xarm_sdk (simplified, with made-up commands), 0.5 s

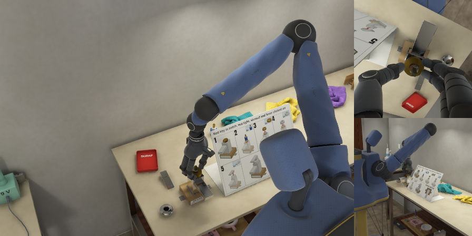R 538 -17 150, -1 0 -100, -19 98 0, 38, tips 0 -31 175, 15 30 177, -15 30 177. Camera -303 623 1316, 64 -42 -64, -56 -83 -2
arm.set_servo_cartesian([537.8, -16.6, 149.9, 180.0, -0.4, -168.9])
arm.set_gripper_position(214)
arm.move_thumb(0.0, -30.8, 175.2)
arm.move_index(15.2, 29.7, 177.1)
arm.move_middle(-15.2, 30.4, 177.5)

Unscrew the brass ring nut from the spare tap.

arm.set_servo_cartesian([539.4, -14.0, 151.0, 179.7, -0.4, -111.8])
arm.set_gripper_position(133)
arm.move_thumb(0.0, 4.8, 159.4)
arm.move_index(15.2, 1.4, 167.2)
arm.move_middle(-15.2, 1.0, 167.4)
